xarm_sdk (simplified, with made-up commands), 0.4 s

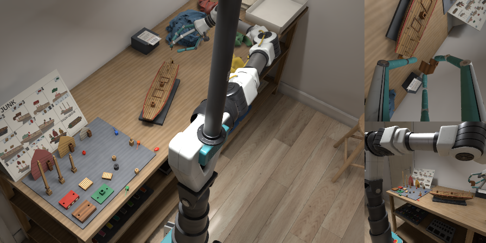R 557 -617 207, 57 50 -65, 67 17 72, 57, tips 0 -33 198, 33 17 199, -31 16 199. Base. Camera -383 713 1524, 36 -55 -76, -81 -59 5
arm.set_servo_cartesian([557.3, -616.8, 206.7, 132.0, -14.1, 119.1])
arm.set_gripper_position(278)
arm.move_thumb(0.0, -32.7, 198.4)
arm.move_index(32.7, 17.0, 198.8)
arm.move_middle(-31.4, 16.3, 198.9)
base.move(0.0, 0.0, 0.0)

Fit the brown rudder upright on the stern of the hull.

arm.set_servo_cartesian([572.0, -648.8, 140.1, 132.4, -19.5, 111.5])
arm.set_gripper_position(207)
arm.move_thumb(0.0, -32.5, 198.4)
arm.move_index(27.1, 15.7, 198.1)
arm.move_middle(-25.7, 15.3, 198.2)
